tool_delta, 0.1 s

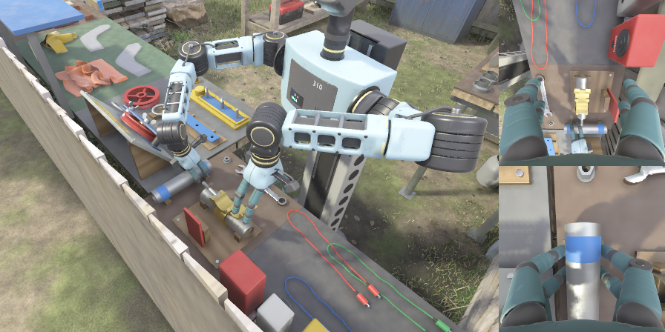R -166 781 725, 20 96 20, 69 1 -72, 41, tips 19 -27 130, 19 31 131, -19 28 131, -19 -25 131. L 42 577 454, 0 100 0, -72 1 -69, 112, tips 19 66 131, 19 -66 131, -19 -66 131, -19 66 131. Base. Camera 809, 2 72 70, 100 -2 0

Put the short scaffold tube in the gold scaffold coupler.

R502500494500500500485t500528489i500458480m500460481r500541477 L501500500 B500500500
